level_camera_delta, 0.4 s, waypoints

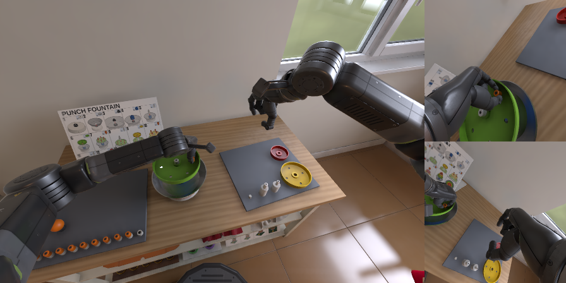R 139 328 401, -1 100 0, -34 0 94, 25, tips 16 19 106, 16 75 108, 6 44 75, -10 41 66, -21 39 59. L -78 533 423, 0 100 0, -14 0 -99, 5, tips 15 -33 124, 16 -61 126, 7 -45 63, -10 -43 56, -22 -42 51. Base. Head 0 46. Camera 1459, 0 72 69, 100 0 0

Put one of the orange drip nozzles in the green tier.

R500500500500500500501t500500500i500501500m500500500r500500500l501500499 L500499500500502500506t500503500i499496500m500500500r500500500l501501500 B500500500 E500499
